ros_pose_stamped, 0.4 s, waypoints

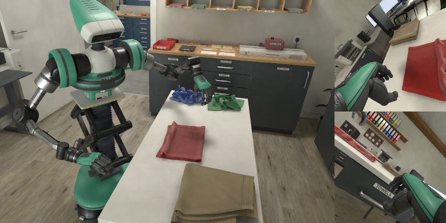R 493 -203 755, 51 39 -76, 60 47 65, 36, tips 15 21 124, 21 72 125, 4 72 125, -13 73 121, -27 75 109. L 505 357 952, 6 0 -100, -98 18 -5, 40, tips 15 -19 124, 21 -74 125, 4 -75 125, -12 -75 121, -27 -77 109. Base. Camera 1321 -532 1520, -69 56 -47, 62 78 2
right_pose: {position: {x: 0.4932, y: -0.2032, z: 0.7546}, orientation: {x: 0.413, y: 0.843, z: 0.307, w: 0.155}}
right_gripper: {position: 0.0356}
right_thumb: {thumb_x: 0.0154, thumb_y: 0.0214, thumb_z: 0.1240}
right_index: {index_x: 0.0209, index_y: 0.0718, index_z: 0.1253}
right_middle: {middle_x: 0.0040, middle_y: 0.0723, middle_z: 0.1251}
right_ring: {ring_x: -0.0126, ring_y: 0.0729, ring_z: 0.1215}
right_little: {little_x: -0.0274, little_y: 0.0750, little_z: 0.1091}
left_pose: {position: {x: 0.5047, y: 0.3567, z: 0.9521}, orientation: {x: -0.639, y: 0.769, z: -0.018, w: 0.021}}
left_gripper: {position: 0.0405}
left_thumb: {thumb_x: 0.0151, thumb_y: -0.0187, thumb_z: 0.1242}
left_index: {index_x: 0.0210, index_y: -0.0738, index_z: 0.1255}
left_middle: {middle_x: 0.0039, middle_y: -0.0746, middle_z: 0.1250}
left_ring: {ring_x: -0.0124, ring_y: -0.0747, ring_z: 0.1213}
left_little: {little_x: -0.0273, little_y: -0.0766, little_z: 0.1094}
base: {forward: 0.0000, left: 0.0000, turn_left: 0.000}

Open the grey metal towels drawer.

right_pose: {position: {x: 0.4974, y: -0.1995, z: 0.7456}, orientation: {x: 0.413, y: 0.843, z: 0.306, w: 0.154}}
right_gripper: {position: 0.0283}
right_thumb: {thumb_x: 0.0154, thumb_y: 0.0254, thumb_z: 0.1239}
right_index: {index_x: 0.0209, index_y: 0.0678, index_z: 0.1253}
right_middle: {middle_x: 0.0040, middle_y: 0.0683, middle_z: 0.1251}
right_ring: {ring_x: -0.0126, ring_y: 0.0689, ring_z: 0.1215}
right_little: {little_x: -0.0274, little_y: 0.0699, little_z: 0.1091}
left_pose: {position: {x: 0.5048, y: 0.3567, z: 0.9519}, orientation: {x: -0.639, y: 0.769, z: -0.018, w: 0.021}}
left_gripper: {position: 0.0401}
left_thumb: {thumb_x: 0.0150, thumb_y: -0.0188, thumb_z: 0.1242}
left_index: {index_x: 0.0217, index_y: -0.0732, index_z: 0.1255}
left_middle: {middle_x: 0.0039, middle_y: -0.0746, middle_z: 0.1249}
left_ring: {ring_x: -0.0124, ring_y: -0.0748, ring_z: 0.1213}
left_little: {little_x: -0.0273, little_y: -0.0767, little_z: 0.1094}
base: {forward: 0.0001, left: 0.0000, turn_left: 0.000}
